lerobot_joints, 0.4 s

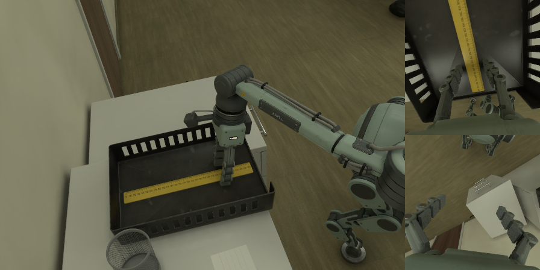R joints 133 12 -108 70 -48 98 -125, 541 -5 701, 0 0 -100, 0 100 0, 116. L joints 91 89 -86 103 82 -90 -121, 469 532 443, 13 12 -98, 71 -71 0, 52. Torso joints 206. Camera 126 994 1099, 47 -56 -68, -83 -55 -12
{"right_j1.pos": 133.0, "right_j2.pos": 12.0, "right_j3.pos": -107.6, "right_j4.pos": 70.4, "right_j5.pos": -48.4, "right_j6.pos": 98.1, "right_j7.pos": -125.2, "right_grip.pos": 100, "left_j1.pos": 91.1, "left_j2.pos": 88.8, "left_j3.pos": -86.0, "left_j4.pos": 102.8, "left_j5.pos": 82.5, "left_j6.pos": -89.6, "left_j7.pos": -121.4, "left_grip.pos": 45, "t1.pos": 206.4}

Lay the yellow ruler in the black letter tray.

{"right_j1.pos": 133.0, "right_j2.pos": 12.1, "right_j3.pos": -107.6, "right_j4.pos": 70.5, "right_j5.pos": -48.4, "right_j6.pos": 98.1, "right_j7.pos": -125.2, "right_grip.pos": 100, "left_j1.pos": 92.4, "left_j2.pos": 88.6, "left_j3.pos": -84.1, "left_j4.pos": 102.8, "left_j5.pos": 83.2, "left_j6.pos": -92.7, "left_j7.pos": -121.5, "left_grip.pos": 45, "t1.pos": 206.5}
